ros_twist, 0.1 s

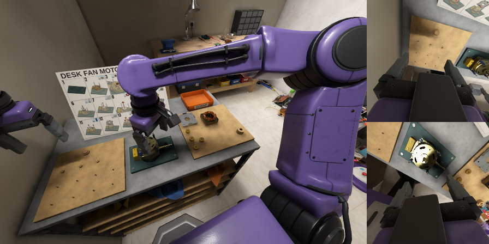R 387 -42 148, 0 0 -100, 67 -74 0, 94. L 478 269 178, 0 0 -100, 0 -100 0, 94. Base. Head -23 46. Camera 124 -32 477, 64 -27 -72, -39 -92 0

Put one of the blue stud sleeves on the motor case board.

right_twist: {linear: {x: 0.000, y: 0.000, z: -0.056}, angular: {x: -0.01, y: 0.00, z: 0.04}}
right_gripper: {position: 0.094}
left_twist: {linear: {x: 0.000, y: 0.000, z: 0.000}, angular: {x: 0.00, y: 0.00, z: 0.00}}
left_gripper: {position: 0.094}
cmd_vel: {linear: {x: 0.000, y: 0.000}, angular: {z: 0.00}}
head: {pan: 0.00, tilt: 0.00}
